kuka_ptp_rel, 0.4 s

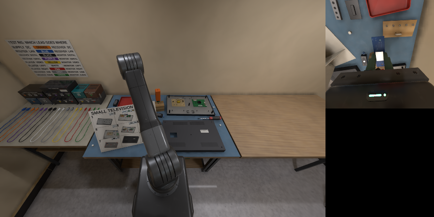R joints -24 60 52 -9 73 -58, 693 174 160, -1 -18 -98, 100 -9 0, 21. Torso joints 513. Base. Head 0 45. Camera -87 2 757, 71 0 -71, 0 -100 0

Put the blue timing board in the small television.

PTP_REL {A1 6.98, A2 2.71, A3 -5.80, A4 -0.32, A5 1.89, A6 -8.15}
GRIP(0.5)
